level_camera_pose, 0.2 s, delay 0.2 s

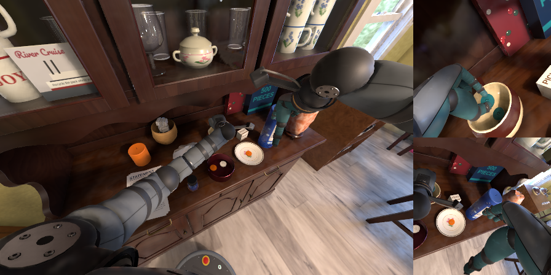R 201 272 296, 0 100 0, 33 0 94, 96, tips 15 -12 123, 21 106 124, 4 106 125, -13 107 122, -28 104 102. L 66 484 520, 0 93 36, 17 35 -92, 5, tips 15 -31 125, 16 -57 126, 7 -45 64, -10 -42 58, -21 -41 52. Camera 559, 0 72 69, 100 0 0
R550568324500600500533500594096t500500500i500500500m500500500r500500500l500500500 L516621380500593536517535408005t500500500i500500500m500500500r500500500l500500500

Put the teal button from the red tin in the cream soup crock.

L517630381503599517518516403000t501490497i501509496m500501501l500501501
